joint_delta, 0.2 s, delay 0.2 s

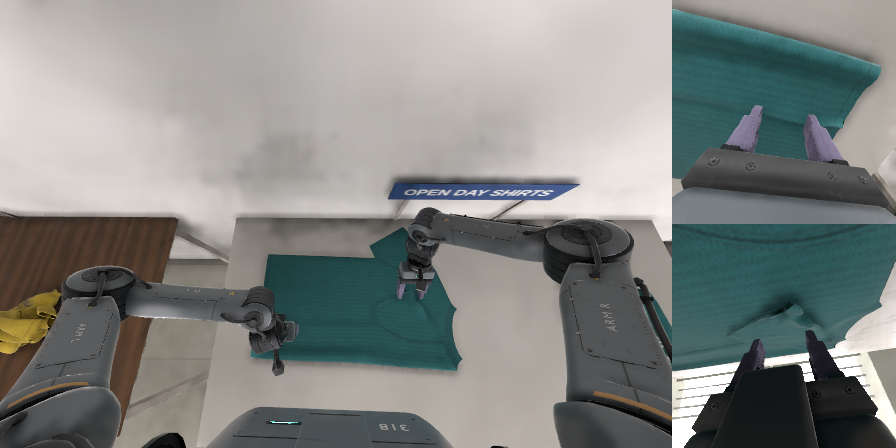R joints 72 32 -122 85 -69 16 141, 289 -245 870, -58 -1 -82, 2 -100 0, 60. L joints 47 41 -109 122 -62 -52 165, 167 162 857, 1 0 -100, -3 100 0, 60. Torso joints 571. Base. Head 2 69. Camera 216 1 1678, 36 1 -93, 3 -100 0

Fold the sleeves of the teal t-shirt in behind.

R500499500501501499500500 B500500500
